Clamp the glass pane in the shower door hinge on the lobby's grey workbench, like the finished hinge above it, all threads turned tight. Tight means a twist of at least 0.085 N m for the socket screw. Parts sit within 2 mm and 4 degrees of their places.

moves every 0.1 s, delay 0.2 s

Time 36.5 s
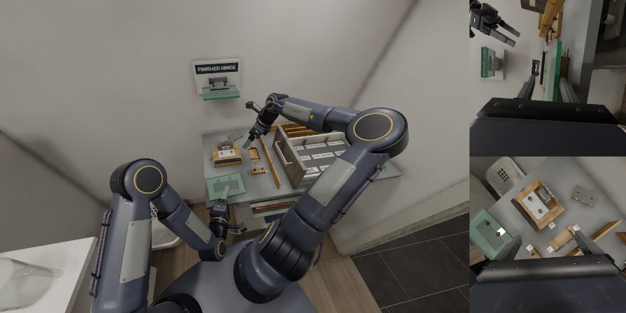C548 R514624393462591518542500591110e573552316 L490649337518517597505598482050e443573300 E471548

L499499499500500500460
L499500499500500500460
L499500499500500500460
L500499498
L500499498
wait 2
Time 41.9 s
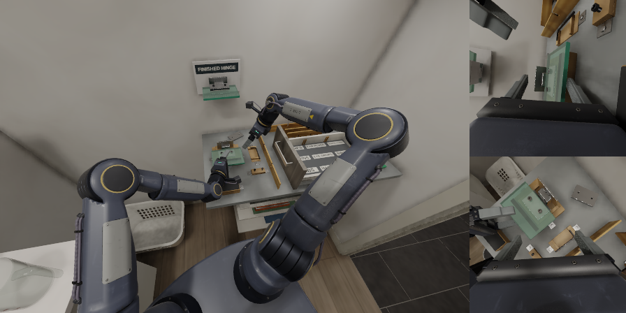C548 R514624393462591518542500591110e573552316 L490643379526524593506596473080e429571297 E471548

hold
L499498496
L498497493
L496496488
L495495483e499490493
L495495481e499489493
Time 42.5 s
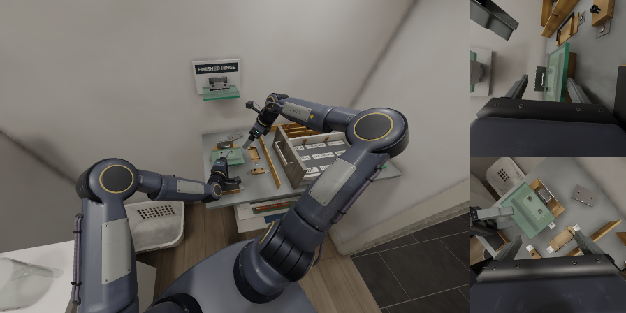C548 R514624393462591518542500591110e573552316 L490643378526524593506596473080e428570297 E471548

L496494483e497492494
L496496487
L497497491
L498498494
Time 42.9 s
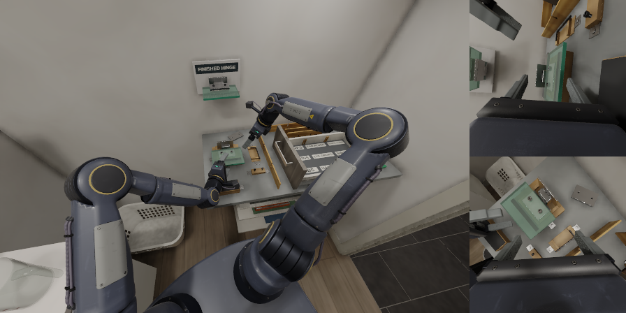C548 R514624393462591518542500591110e573552316 L488641371526524593506596473080e427566294 E471548

hold
hold
hold
R500501504500502501494e504507506 L499493498
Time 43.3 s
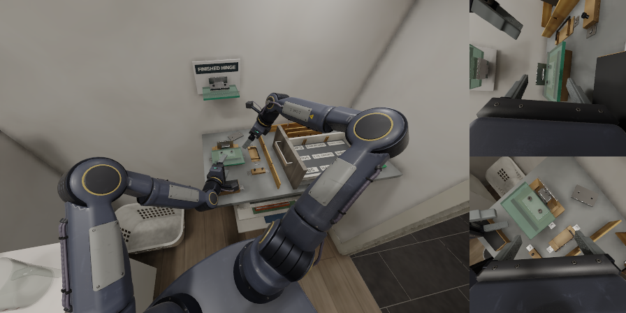C548 R514624393462591518542500591110e573552316 L487640369526524593506596473080e426566293 E471548

R502504512501503502500e509515511 L496484495
R506508524502506504500e514525518 L490474490500501501500
R508511535503509505500e517533523 L483468485500503502500
R509514541504511506500e514536525 L474470479500505503500
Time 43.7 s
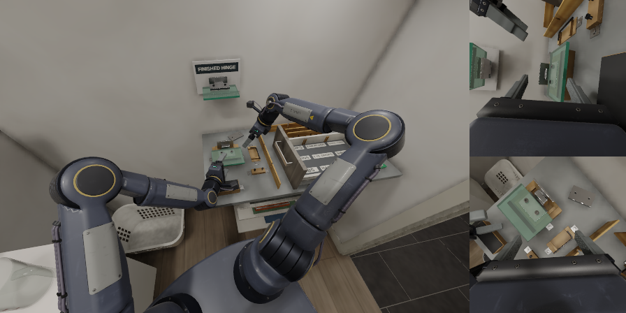C548 R515626398460589520546500589109e576557319 L486635368526525593506596473080e424561289 E471548

R509515543505511506500 L467478475500507504500
R507514542505510506500 L464483472501509505500
R503514541505511506500 L463484471501510505500
R493516537505511506500 L463486471501510505500
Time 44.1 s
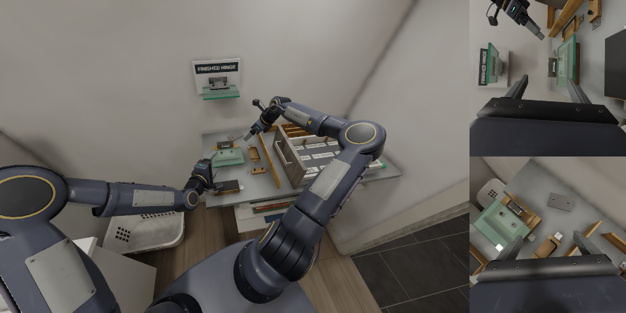C548 R519632416456584531558500581104e580570329 L473625358534526591498596473080e411551273 E471548

R481516532506511505500 L465487473501509504500
R471516528506511505500 L473490479501507503500
R466515525506511505500 L482493486500505503500
R465515523506511505500 L491496493
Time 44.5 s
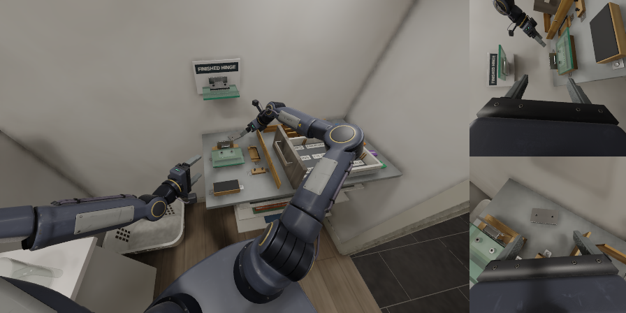C548 R513640431456578544571500571104e575577338 L460619348543527586488596475080e398548255 E471548

R467514521506510504500
R474511517505508503500
R484505510503505502500
R492502504
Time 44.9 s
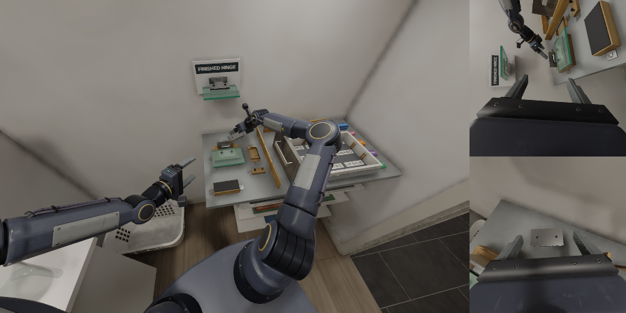C548 R500646440458572555580500561104e565580345 L457619346544529585486596475080e396548251 E471548

hold
R499498499501500500500
R500498498
hold
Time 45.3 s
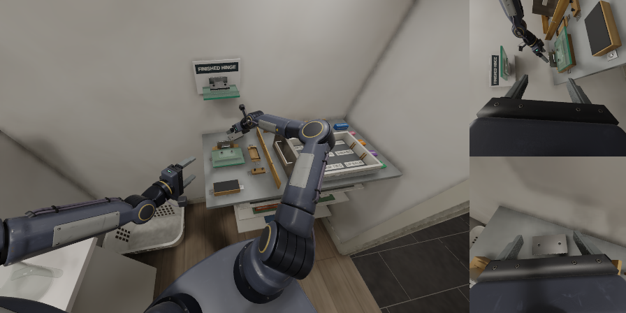C548 R497647441458571557581500559104e563580346 L457619346544528585486596475080e396548251 E471548

hold
R500502499
R500506499
R500512499
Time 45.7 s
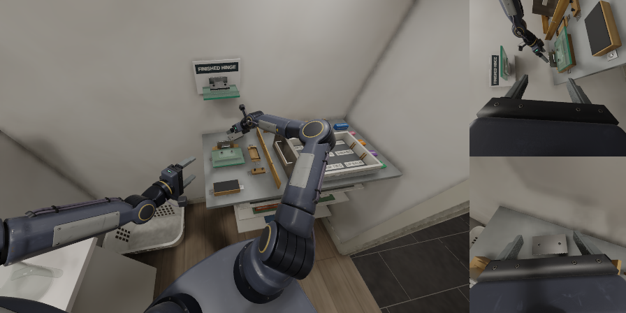C548 R498647441458571557581500559104e563580346 L457619346544528585486596475080e396548251 E471548

R500515499
R500516499
R500514499
R500511499
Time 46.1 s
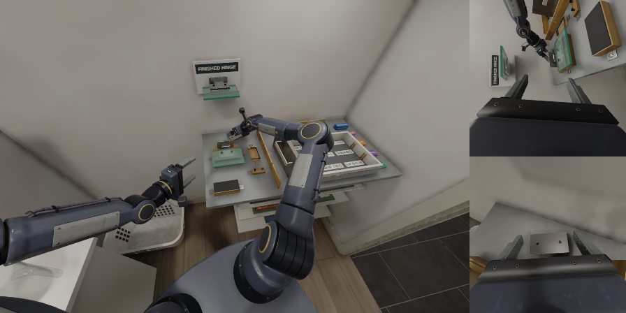C548 R498653442458571557581500559104e563583347 L457619346544528585486596475080e396548251 E471548

R500509498
R500508498
R500505499
hold
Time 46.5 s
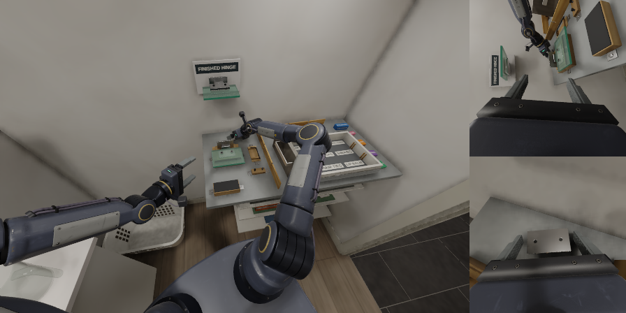C548 R498658441458571557581500559104e563585348 L457619346544528585486596475080e396548251 E471548

hold
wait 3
R499498497
hold
hold
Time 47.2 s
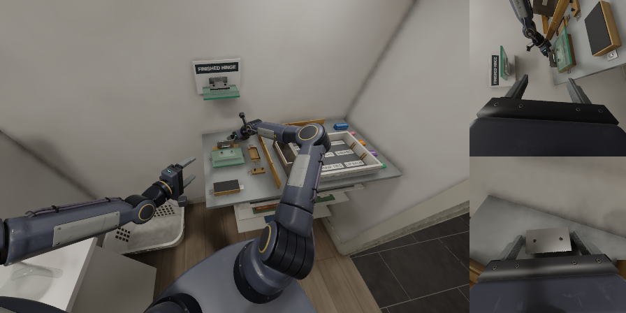C548 R498659442458571557581500559104e563585348 L457619346544528585486596475080e396548251 E471548

R500498499
hold
R500498499500500500460
R500499499500500500460
R500499499500500500460
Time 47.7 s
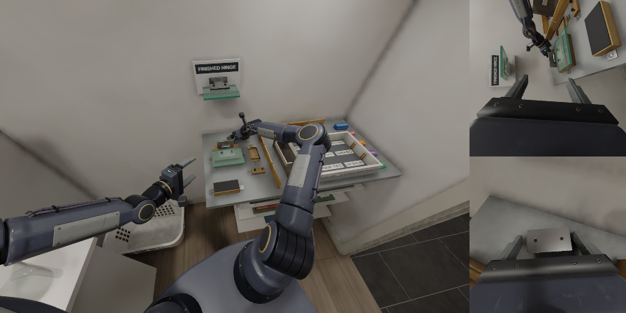C548 R498658441458571557581500559104e563585348 L457619346544528585486596475080e396548251 E471548

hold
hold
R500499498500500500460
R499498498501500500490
